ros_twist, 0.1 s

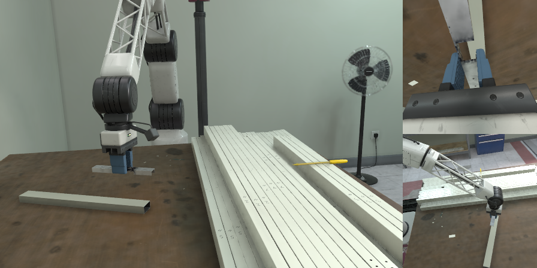R 869 -151 112, 0 1 -100, 92 -38 0, 23. Camera 1823 -54 411, -97 12 -23, 13 99 -3

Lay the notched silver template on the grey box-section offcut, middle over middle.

twist: {linear: {x: -0.073, y: -0.228, z: -0.048}, angular: {x: 0.00, y: 0.00, z: 0.00}}
gripper: {position: 0.000}
